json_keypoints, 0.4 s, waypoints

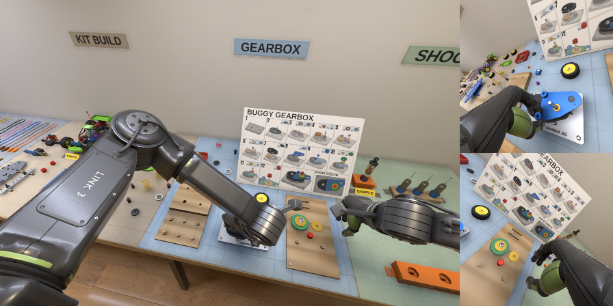R 456 -235 113, -1 0 -100, 100 0 -1, 30, tips 15 25 124, 24 69 126, 6 69 125, -10 40 66, -21 39 59. L 412 40 65, -1 -2 -100, -77 -64 2, 10, tips 16 -34 124, 24 -58 125, 6 -59 124, -10 -42 56, -22 -41 51. Base. Camera 106 13 626, 74 16 -65, 21 -98 0
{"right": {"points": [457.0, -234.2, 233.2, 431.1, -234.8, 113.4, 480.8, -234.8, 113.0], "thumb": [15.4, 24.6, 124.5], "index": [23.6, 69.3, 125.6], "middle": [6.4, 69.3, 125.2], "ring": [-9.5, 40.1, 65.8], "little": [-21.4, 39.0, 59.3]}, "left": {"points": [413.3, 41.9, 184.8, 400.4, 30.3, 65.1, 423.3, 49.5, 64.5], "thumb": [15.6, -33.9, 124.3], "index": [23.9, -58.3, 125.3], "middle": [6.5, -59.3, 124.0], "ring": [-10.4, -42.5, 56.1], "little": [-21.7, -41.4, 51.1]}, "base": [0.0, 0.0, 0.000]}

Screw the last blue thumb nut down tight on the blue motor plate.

{"right": {"points": [456.9, -233.0, 233.8, 430.8, -233.7, 114.0, 480.8, -233.8, 113.5], "thumb": [15.7, 24.3, 124.3], "index": [23.7, 69.3, 125.6], "middle": [6.5, 69.0, 125.6], "ring": [-9.6, 40.2, 65.4], "little": [-21.2, 39.1, 58.9]}, "left": {"points": [409.9, 43.9, 183.9, 399.1, 43.2, 64.0, 418.8, 40.2, 63.8], "thumb": [13.7, -41.5, 122.2], "index": [22.8, -54.0, 123.9], "middle": [6.5, -57.3, 123.9], "ring": [-10.7, -42.8, 55.9], "little": [-21.2, -41.3, 51.1]}, "base": [-0.1, 0.0, 0.000]}
